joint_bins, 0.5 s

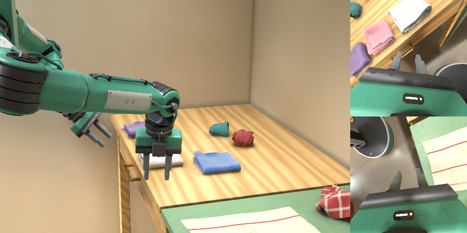R joints 74 79 -91 111 90 -71 -49, 470 -431 321, -2 17 -99, 98 -18 -5, 40. L joints 43 54 -100 131 -10 -67 51, 417 173 209, 68 -18 -71, -61 -67 -42, 39. Torso joints 749. Base. Camera 203 -1596 846, 25 92 -30, 97 -26 0

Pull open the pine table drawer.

128 128 128 128 128 128 128 94 127 119 108 112 95 110 99 90 128 128 128 128
